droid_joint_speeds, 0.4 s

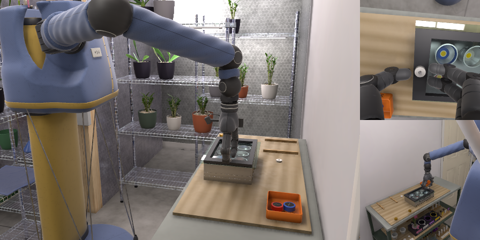R joints 101 46 -117 97 -71 5 53, 786 -356 101, 0 0 -100, 6 100 0, 33, tips 0 -29 158, 15 27 160, -15 27 160. Torso joints 751. Base. Camera 870 -1510 551, -21 94 -26, 98 22 -1

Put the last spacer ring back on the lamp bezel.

[0.03, -0.20, 0.06, -0.16, -0.07, 0.11, 0.04, 0.79, 0.000, 0.002, 0.002, 0.000, 0.000, 0.000, 0.000, 0.000, 0.000, -0.001, 0.000, 0.000, 0.002]
